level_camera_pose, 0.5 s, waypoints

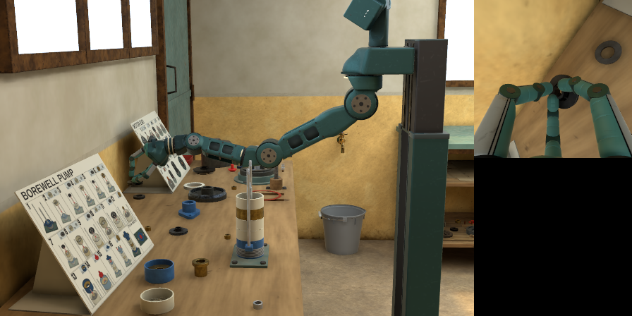R -366 462 1982, -72 70 -1, 70 72 1, 13, tips 0 -9 148, 15 9 151, -15 9 151. Base. Camera 565, 0 20 98, 100 2 0
R408615746428570499570572501013t500500500i500500500m500500500 B500500500

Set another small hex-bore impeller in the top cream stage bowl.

R408605746428570499570572501000t500501499i489493494m511493494
